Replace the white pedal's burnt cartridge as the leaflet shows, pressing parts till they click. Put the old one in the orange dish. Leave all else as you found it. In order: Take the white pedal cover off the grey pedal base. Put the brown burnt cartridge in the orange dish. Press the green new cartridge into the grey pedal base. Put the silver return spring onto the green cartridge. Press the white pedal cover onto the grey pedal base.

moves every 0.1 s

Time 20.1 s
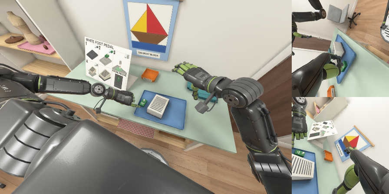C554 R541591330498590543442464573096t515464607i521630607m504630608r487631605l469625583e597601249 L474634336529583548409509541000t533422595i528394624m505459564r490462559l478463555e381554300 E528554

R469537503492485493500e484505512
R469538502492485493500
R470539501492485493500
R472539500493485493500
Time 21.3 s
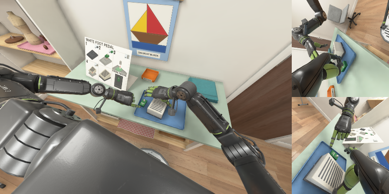C554 R516628331504598519411495545096t515464607i521630607m504630608r487631605l469625583e582604260 L474635336529583548409509541000t533422595i528394624m505459564r490462559l478463555e381554299 E528554

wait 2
R500498498
hold
R501498498
R501498499500499500500
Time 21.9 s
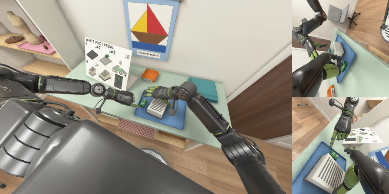C554 R516627331504598519411495545096t515464606i521630607m504630608r487631605l469625583e582604260 L474635336529583548409509541000t533422595i528394624m505459564r490462559l478463555e381554300 E528554

hold
hold
R503505502t500507507i500487510m500488510r500487510l503490511 L507502503
R506511505500501500500t500512510 L513505507
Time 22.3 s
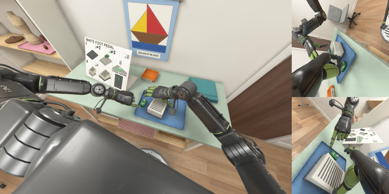C554 R516628332504598519411495545096t515465608i521627610m504628611r487628607l470623586e582604260 L475635337529583548409509541000t533422595i528394624m505459564r490462559l478463555e382556300 E528554

R508516508t500511509i500489509m500488509r500489509l502491509 L517507510501499500500
R509518508t500508505 L519506512
R506518505i500496501m500498500 L518506510
R503517502t500495496i500499500m500499500r500499500 L514505507
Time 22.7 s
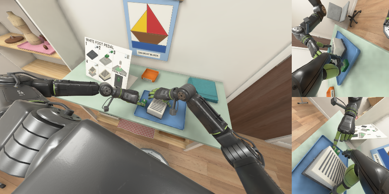C554 R519635335504598519411495546096t515477617i521616619m504616620r487617616l472614595e582606258 L482638342529582549409509540000t533422595i528394624m505459564r490462559l478463555e385567303 E528554

R501514500t500497498 L508502503
R500511498t501500500m500500501
R500506498t500503502
Rt500507504i500496502m500499501
